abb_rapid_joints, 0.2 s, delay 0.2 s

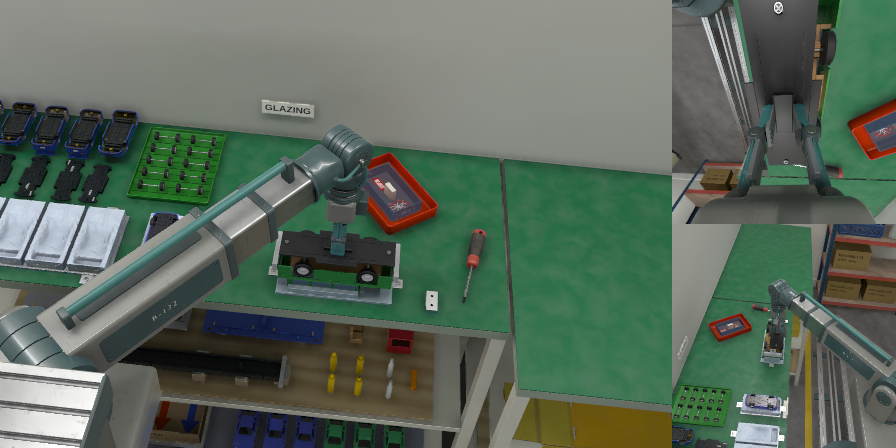R joints 42 96 69 69 -2 -98 48, 481 -397 127, -5 0 -100, 100 0 -5, 21. Torso joints 599. Base. Camera -562 -425 1337, 67 2 -74, 9 -99 5
MoveAbsJ [41.8,96.2,69.1,69.1,-2.1,-98.5,47.8], vmax, fine, tool0;
g_MoveTo 21.4;
Set_torso [599.3];
Set_base [0.0,0.0,0.0];

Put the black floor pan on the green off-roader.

MoveAbsJ [42.6,95.9,64.6,64.6,1.8,-94.2,47.4], vmax, fine, tool0;
g_MoveTo 14.6;
Set_base [0.0,0.1,0.0];
